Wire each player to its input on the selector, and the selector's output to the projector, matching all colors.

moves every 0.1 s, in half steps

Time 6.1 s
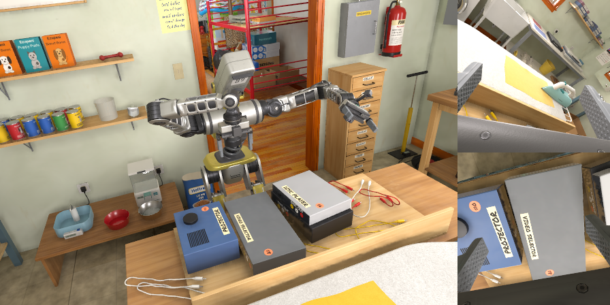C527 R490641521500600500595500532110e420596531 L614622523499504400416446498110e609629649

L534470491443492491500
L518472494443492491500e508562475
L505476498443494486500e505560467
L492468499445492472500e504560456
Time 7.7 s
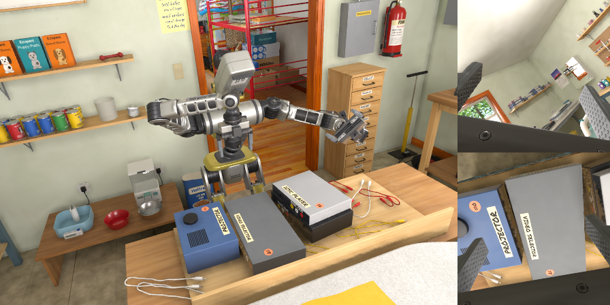C527 R490641521500600500595500532110e420596531 L586614509443447438431572502110e608657612

L425556462491504435500e488492447
L432562460493504436500e487488449
L438564461495506435500e485484448
L447568460497506436500e484482450
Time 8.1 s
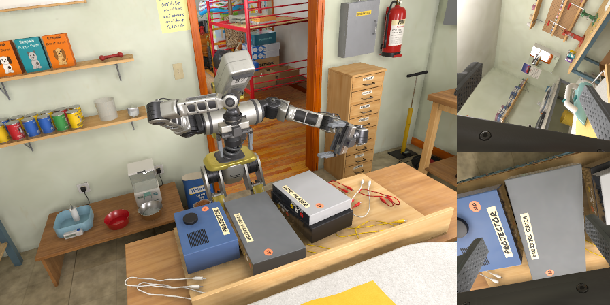C527 R490641521500600500595500532110e420596531 L569628500420480444478597497110e605655601

L457570462497506436500e484478452
L469570465499506436500e484474456
L480568465501504437500e483474458
L491564466503502438500e481474457
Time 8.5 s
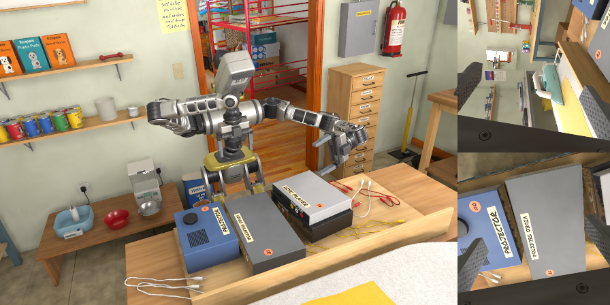C527 R490641521500600500595500532110e420596531 L562643492417518447524597496110e602650591

L501558468504502441500e480474461
L510552472503502442500e482470466
L520546474505502443500e479470467
L528536475506500446500e478470469
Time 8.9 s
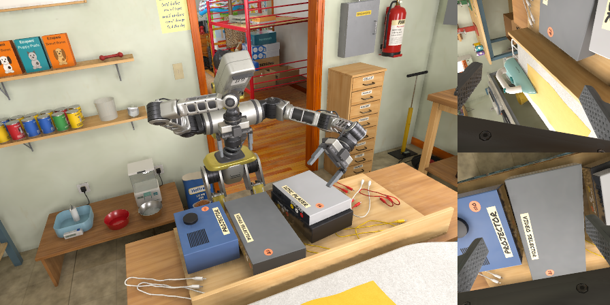C527 R490641521500600500595500532110e420596531 L564654486431553450562578497110e597644583

L532528477505498448500e479470472
L536522481504498450500e482472477
L539514484504496454500e484472480
L540508487505496457500e483472480
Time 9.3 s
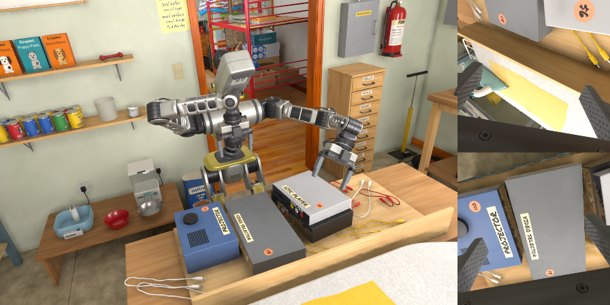C527 R490641521500600500595500532110e420596531 L571659482456575451586551501110e593638578

L540502487506494461500e482474481
L540496489505494463500e481480483
L538492492504494465500
L535490493504494469500
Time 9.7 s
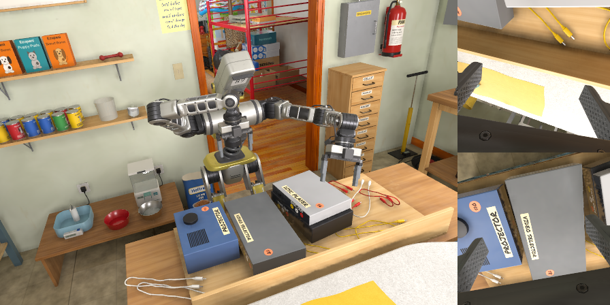C527 R490641521500600500595500532110e420596531 L580658480481586453597525506110e590633574

L532486496503496473500
L529486497503496477500
L525488498502496481500e491494492
L520490498503496484500
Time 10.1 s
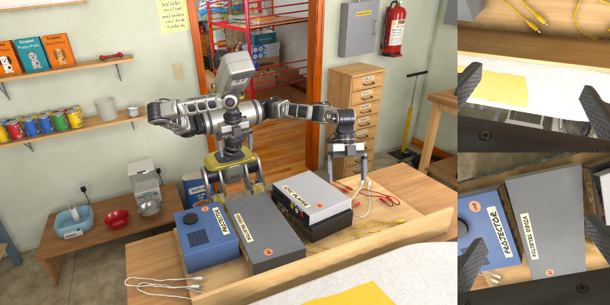C527 R490641521500600500595500532110e420596531 L586655479497589455599508509110e587629572

L515492500502496486500
L511492500
L506494501500498496500
hold
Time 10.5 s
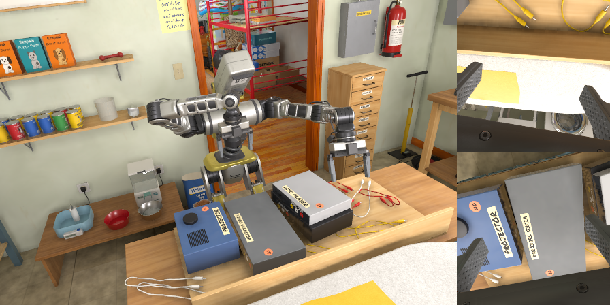C527 R490641521500600500595500532110e420596531 L589654479505589456599501512110e586628572

L501500498501500498500
hold
L500500500
R500500500500500500460 L500500500500500500460
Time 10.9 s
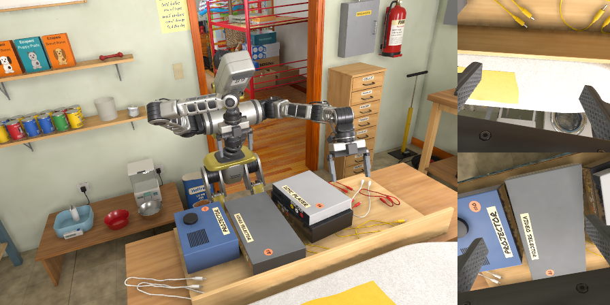C527 R490641521500600500595500532110e420596531 L589654479505590456599500512110e586628571

R499502491498508495460 L500500500500500500460
R498504480497520488460 L500500500500500500460
R492506462493536480460 L500500500500500500460
R490508446488552471460 L500500500500500500460
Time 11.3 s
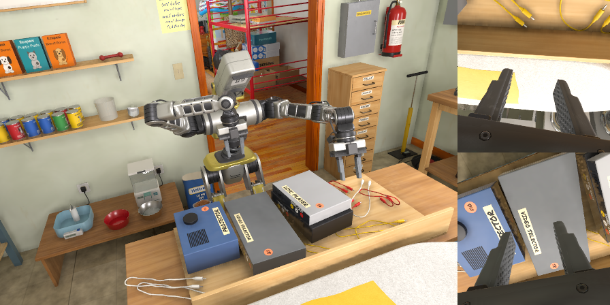C527 R490642517508600497598493518030e415598531 L589654479505590456599500512032e586628571

R490508433486562468470 L498500499500500500468
R486508426485566470500e451508514
R482510425493570475500 L500500500
R479510426506572481500
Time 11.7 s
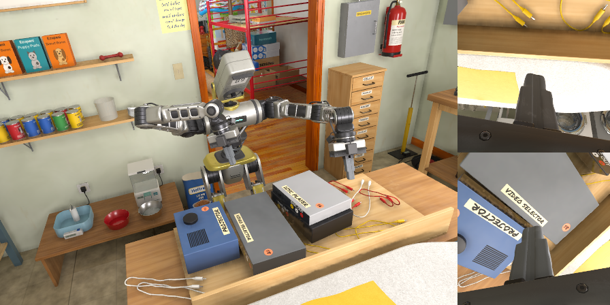C527 R487644502523595480592472473000e405600533 L589654479505590456599500512000e586628571

R478512425522572485500
R479514428530572485500
R482514431533570484500
R481512433531568483500e516510487
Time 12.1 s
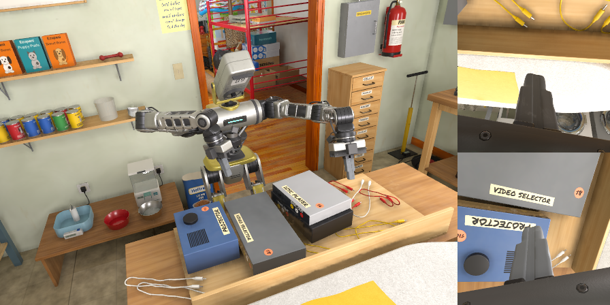C527 R483646488524596485566472430000e407604530 L589654479505590456599500512000e586628571

R481512433529568484500
R481510433524570484500
R482512431522570485500
R482512431521570487500
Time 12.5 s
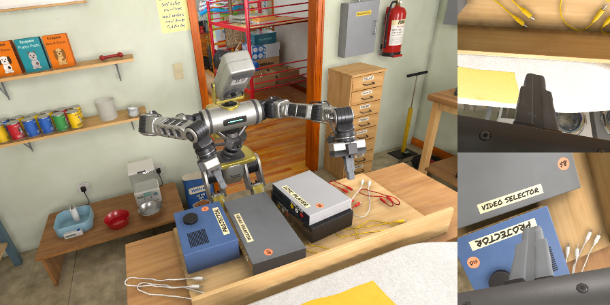C527 R478649472531595491513486402000e411606528 L589654479505590456599500512000e586628571

R482512431518570488500
R480510429514570488500
R479510426507572488500
R478512423503574488500
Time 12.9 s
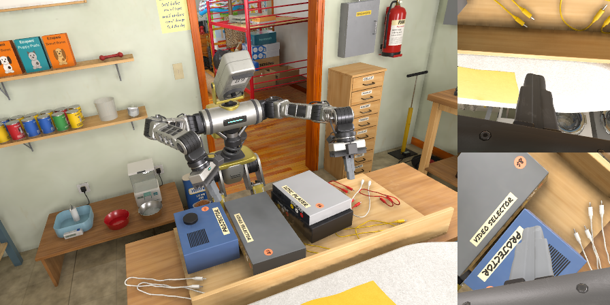C527 R474651457533593484461498408000e416609525 L589654479505590456599500512000e586628571

R477512421498576490500e524502495
R476510423493574491500e526498496
R480506435492560492500
R485504454493544495500
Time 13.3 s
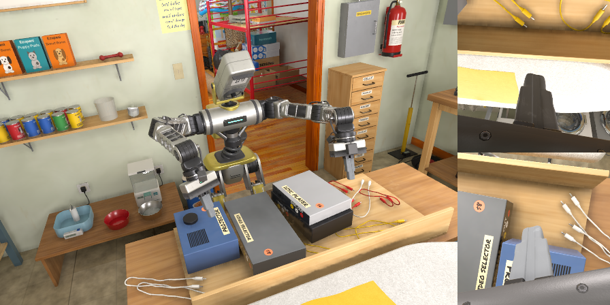C527 R469654441526590466421501439000e422610524 L589654479505590456599500512000e586628571

R491502475494526498500
R498500490
hold
hold
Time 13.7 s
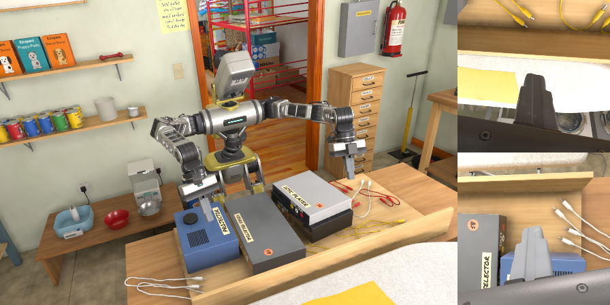C527 R468654438523589461414500449000e423610523 L589654479505590456599500512000e586628571

R504510515503488503540 L502502520503510499524
R513522531508476506540 L505504545507524499500
R521538557513456510540 L510506578514542497500
R529552575515440515540 L512508605519558495500
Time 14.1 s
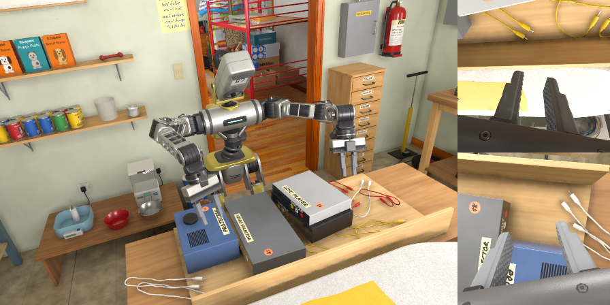C527 R471658444525592470424500435049e421611523 L590655488500592460600498495024e592629577

R530560589514430517540 L515508628521568492500
R532562594513426521531 L519510639523574488500
R530562593511424524500 L520510641522576485500
R528564592509424525500 L520510641519578482500
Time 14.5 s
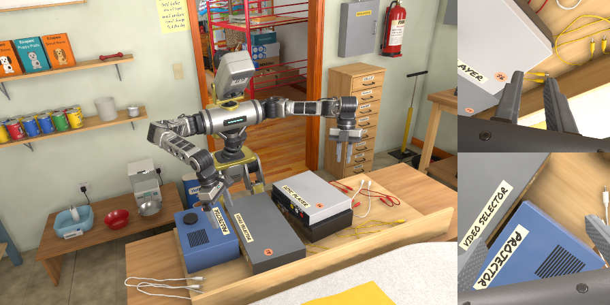C527 R477672463520598492468499405109e419614523 L593656516492597477584494446024e604632594

R529564591506426527500e516500498 L523510640515578480500
R526562587502428525500 L525508641514578478500
R521566572500438522500 L525508639510578476500
R515570552497454516500 L525508635508576475500
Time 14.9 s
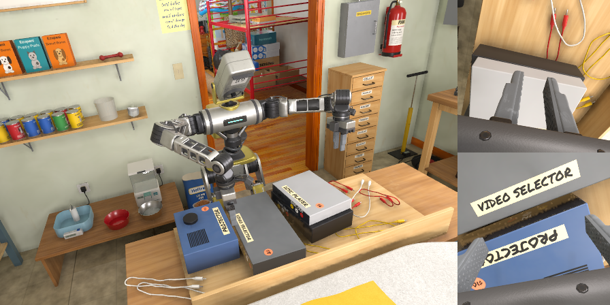C527 R483685481504600500520500402109e423615522 L599658545499599488540490409024e612634616

R508574527499474508500 L524506628503574477500
R501570509 L523506614500568478500
R490546498 L517504588498552484500
R483518493 L511504557500534489500
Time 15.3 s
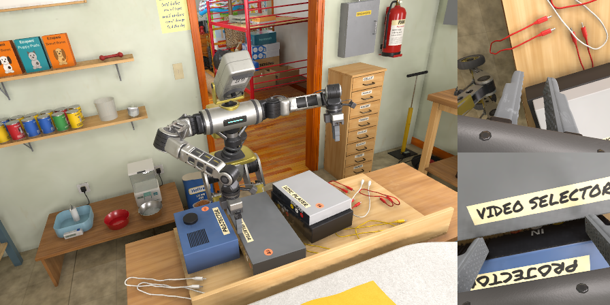C527 R483699485500600500531500405109e424620520 L603659568509599487492488401024e612635640

R487504495 L505502528500518496500
R494502499500500500500 L501500509501506498500
L500500500
R496502498
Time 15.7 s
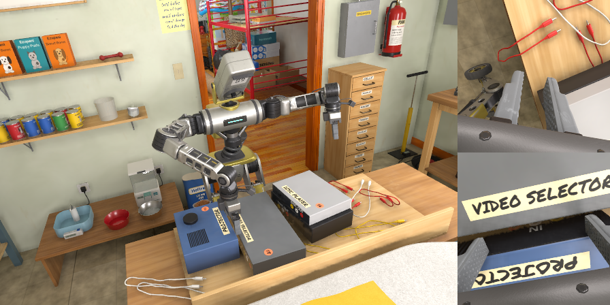C527 R482699484500600500531500405109e423621520 L604660572510599486484488402024e611635644

R494502498
R484502496
R472502490
R456502486
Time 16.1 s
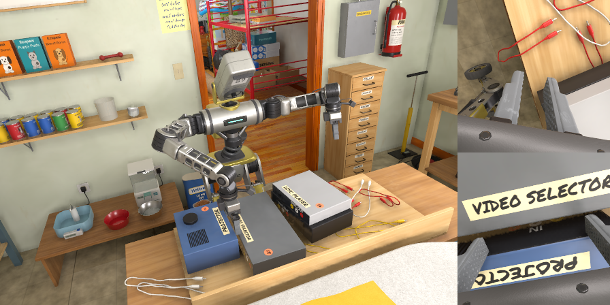C527 R481699484502600500531500405109e422621520 L604660572510599487484488402024e611635644

R445502481
R437502480e471494507 L496498498
R426508475
R423508476
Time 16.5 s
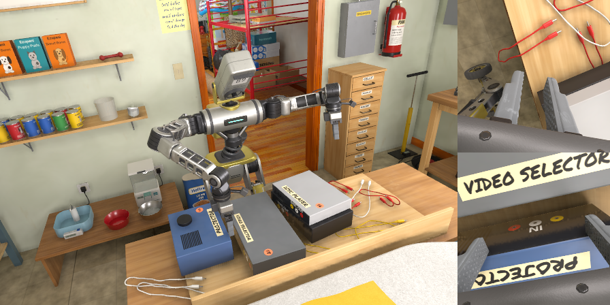C527 R474698482503600500530499405109e417620521 L604660572510599486484488402024e611635644

R425508477 L494498498
R425510477
R428512476 L496498498
R447502482
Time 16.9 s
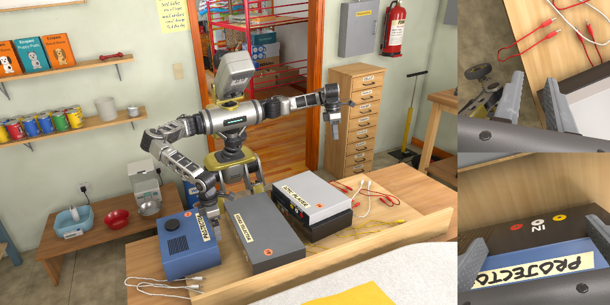C527 R463699478502600501530500405109e410621523 L603660572510599487484488402024e611635644

R452502484
R456502486e478510506
R462502488e481514503
R477500492e485510504
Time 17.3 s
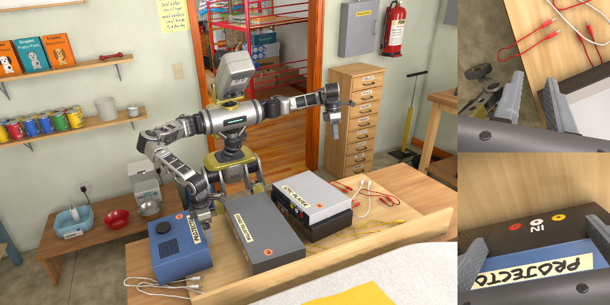C527 R455699476501600500531500405109e406623524 L604660572510599486484488402024e611635644

hold
hold
hold
R502500501 L499504491500486500540
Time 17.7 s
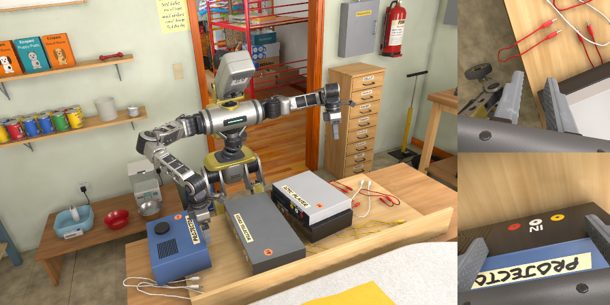C527 R455699475501600500532500405109e405624524 L604660572510599487484488402024e611635644

R510496502 L497508481502468501540
R512476503 L497516471501448503540
R510452502499504502500 L498520464501434503535
R518442503499516502500 L497522462501424503500
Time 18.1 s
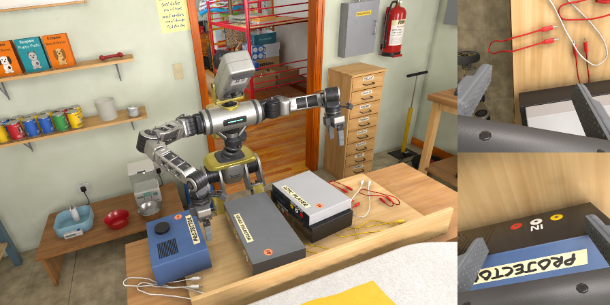C527 R456696476500600500531500405109e406622524 L603662568512599490512489401090e612635636

R532448507498534504500 L496524459501420503500
R550472510499556506500 L495524456501420503500e501500442
R564494514501570509500 L494522458500422504500e498500443
R569506516502578512500 L495520456498422504500
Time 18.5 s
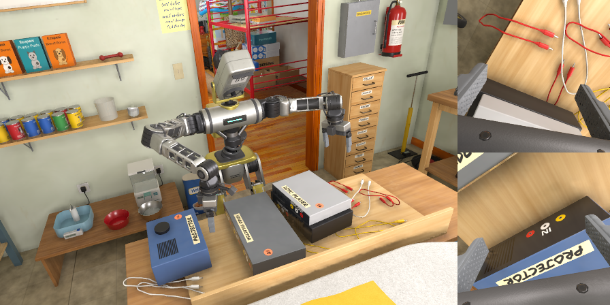C527 R466687478496600500494500400109e414616523 L602667558512599500570491429099e612636624

R571508517502580510500 L495520456498420504500
R573506518505580509500 L495518456498420504500
R572506520505580509500 L492518457498420504500
R574506521505580509500e581506500 L492518457497420501500e492486462
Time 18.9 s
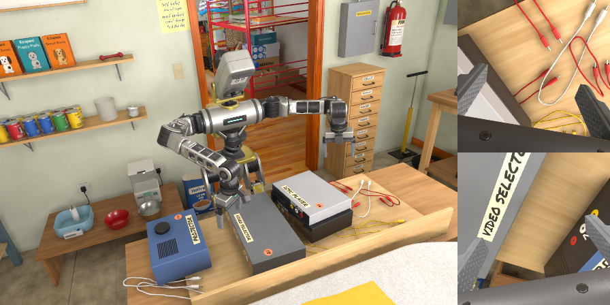C527 R481689482490599508440500420109e431617520 L601672548508600506598493479099e611638613

R574506521508580508500 L493518456497422501500e492484464
R575504519508580506500 L495516455495422502500
R576506520509580504500 L494520454497420503500
R576508520510580502500 L493518456497420501500
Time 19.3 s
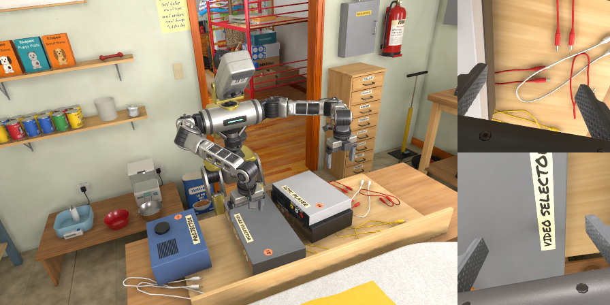C527 R497690486493598519405500467109e447621521 L600676539503600507593495537099e609637605

R577506518508580501500 L493518456496422500500
R577506518509580499500 L494518454496422500500
R579506519510580498500 L495518455496420500500
R580506517510580496500 L494518454496420498500
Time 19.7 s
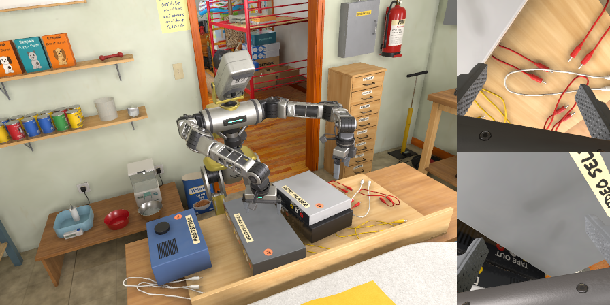C527 R514691490507596526403500526109e457626522 L598679529499600505557497582099e606638597

R581506515510580496500 L494520454496422498500
R580506512509580495500 L495520455496422498500
R577508513507578494500 L497518455497420497500
R569520512505570493500 L495520455497420497500
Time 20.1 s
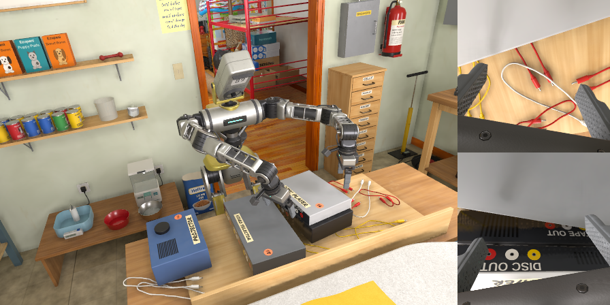C527 R531693493525594523434500575109e461627524 L597684519498600502502498600099e602640590

R558534507505558493500 L495528456497424497500
R533554503502536494500 L498554464497442497500
R514564502 L499576478499462497500
R511546505 L498582488500480500500
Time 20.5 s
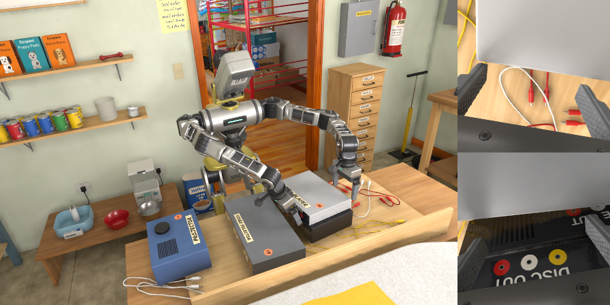C527 R539703494534593516457500590109e463632524 L596694512500600500460500592099e598644584

R516520509 L498570495
L489544495
R504500502 L483518493
L487502495
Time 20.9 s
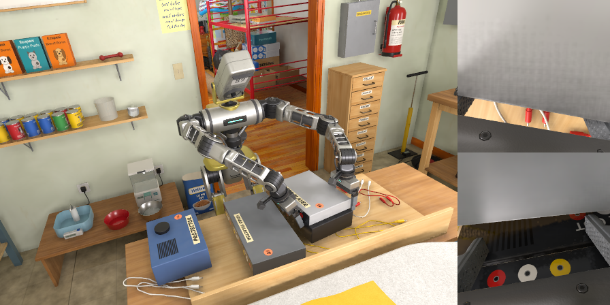C527 R541706495534593516457500590109e465634525 L595704511500600500457500590099e596649583

L491502496
hold
hold
hold
R502500510500508500500e496482500 L495502491498508499500
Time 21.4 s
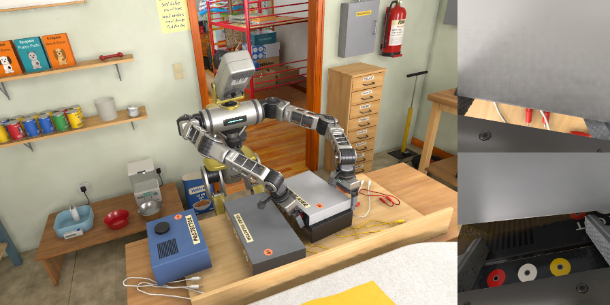C527 R541706495534593516457500590109e465634525 L595704511500600500457500590099e596649583

R507500520500518500500 L502502486498516499500
R513498530503524499500 L507500479500524500500
R523498538503528497500e494474499 L509500473500530500500
R530500541502530496500e499476502 L511500474499532502500
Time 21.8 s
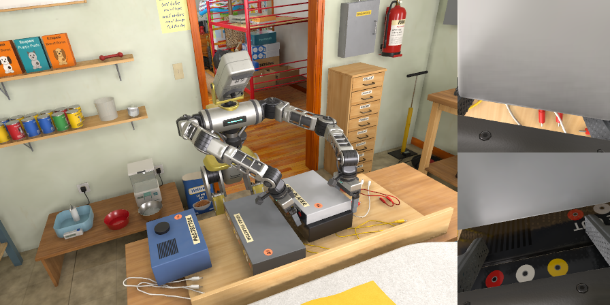C527 R541706499534593511469500595109e463628525 L597705507501600500470500595099e594648579

R529498539502532496500 L513498479499530502500
R530496537502530496500 L513498479500526500500
R531498530502528494500 L512500481498522499500
R527498518502520494500 L507500488498514499500
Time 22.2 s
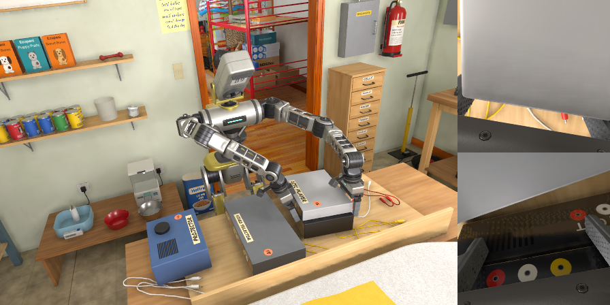C527 R543706505535594505483500599109e464622526 L599705504500600500486500599099e589647575

R522496509
hold
hold
R524498506501512494500 L503500497499504502500
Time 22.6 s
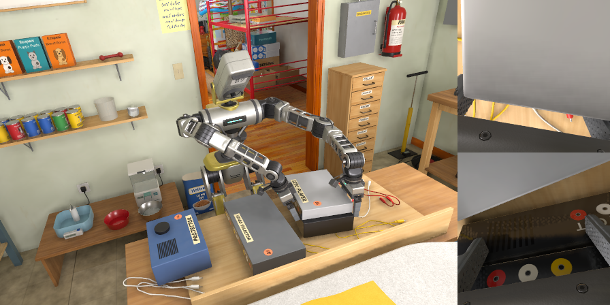C527 R543706507535594505487500599109e464622526 L600705503501600500490500600099e589647574

R527498509501516494500 L507500494499508502500
R529496513501516494500 L508500492500510500500
R529496513501516494500 L508500492500508500500
hold
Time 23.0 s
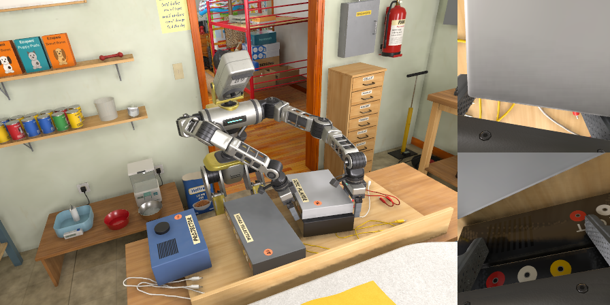C527 R544706508534594503492500600109e466620527 L601704502501600500496500600099e587647572

hold
hold
hold
hold
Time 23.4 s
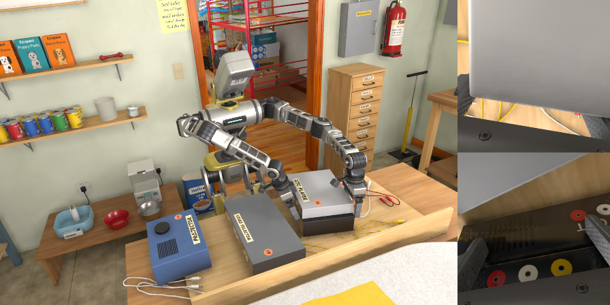C527 R545706508535594502492500600109e466620528 L601704501501600500496500600099e587646572

R504496500 L513502501
R489492500501510494460 L521498502500502500460
R488476497500508496460 L518478503500500500460
R488454497501502498460 L506454502500500500460
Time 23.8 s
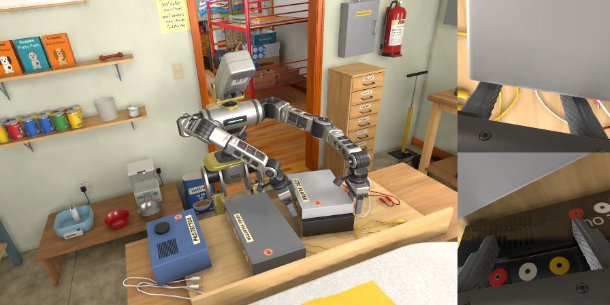C527 R543704508537593501495500600069e463617527 L604703502500600500496500600059e587645572

R481438505501490498460 L500426500500502500465
R462436512501474503460 L499410502500506500500
R436450523500452504487 L499392508500510500500
R413468530502432505500 L500386515502518501500
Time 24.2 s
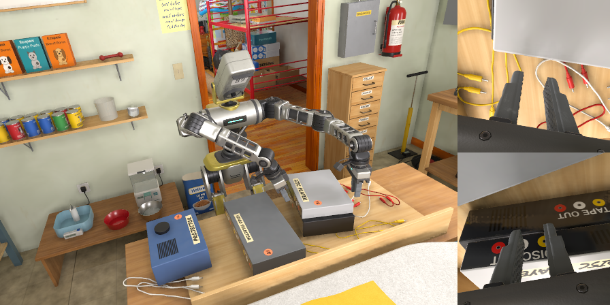C527 R535692511535593509476500597023e453610526 L604684502500600500500500600024e588637573

R401476534502422505500 L500402530502540501500
R397478532499418506500 L500428546504560502500
R397478528498418506500 L502462557504572502500
R397478521498418506500 L499486558504576502500
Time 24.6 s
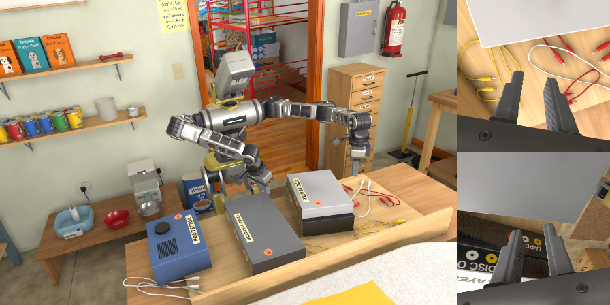C527 R514686517521595525427499568023e437610523 L604668511500600501539499592024e595631580

R399478513497420507500 L499498558504578500500
R401478508497420507500 L501500559505578498500
R401478503494420508500 L503500560505578493500e534490554
R402478500490418509500 L502498557504576491500e532484563
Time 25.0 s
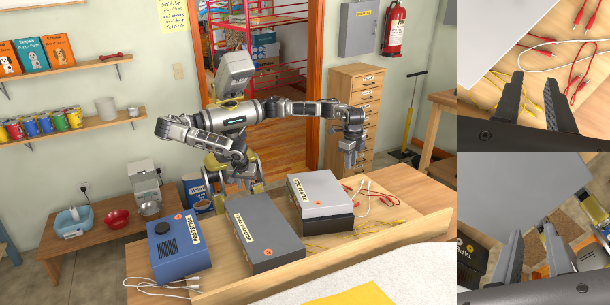C527 R493681519501596528401496517023e425609523 L604668524504600504583495556024e603631591

R404478496482420507500 L502496555500576489500
R409478494475424507500 L502498555498576488500
R413478491469426506500 L502498555498578488500
R415478490468426504500e422480536 L501498555499578493500
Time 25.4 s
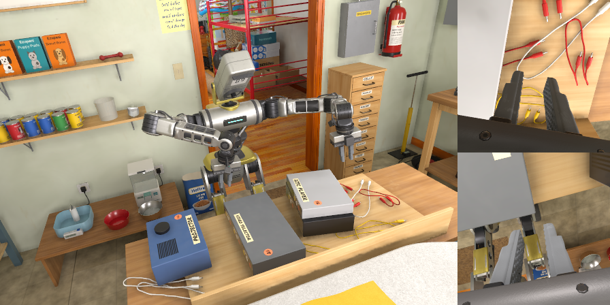C527 R473677518486599507408489462023e412605528 L604667536514599498599486503024e609631605

R415478490471426503500e410490542 L501498555503578497500
R414476492476424505500e403506548 L498498556507578499500
R411476495484424513500e407518550 L497498558511576500500
R410476496490424519500e415526551 L499498558513576499500
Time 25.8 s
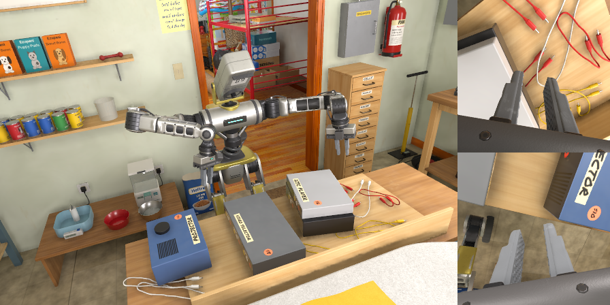C527 R455672516486597480442476422023e392605538 L604667548513599494585486449024e612632619

R412476493491424522500 L499494558514578497500
R414476492491424522500 L499490558510578496500
R418476489497424516500 L498484556506578496500
R423476487507424509500 L500480556504578495500
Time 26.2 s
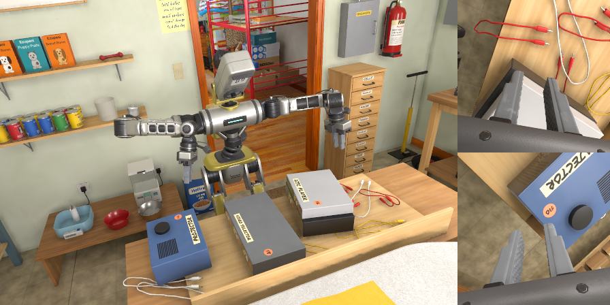C527 R438667515486593467489466407023e374617551 L604665558513599495549489414024e612633630

R426478484515424506500 L499478554500576496500
R429480483519424506500 L499476549499572497500
R432480482520428509500 L499482539499558497500
R435482483519432512500 L499488528501540498500
